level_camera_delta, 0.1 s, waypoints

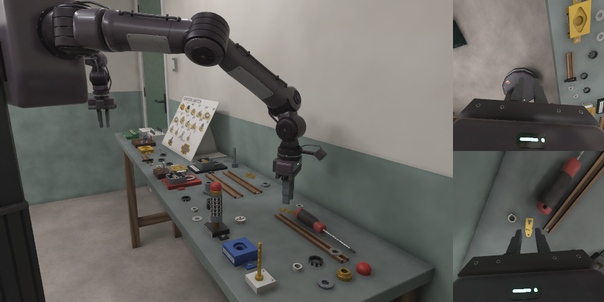R 178 367 849, 0 100 0, -45 0 -89, 27. L -554 240 1390, 0 100 0, 99 0 11, 18. Base. Camera 411, 0 26 97, 100 1 0

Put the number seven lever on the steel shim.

R498524500500516500500 L500500501500500500500 B500499500
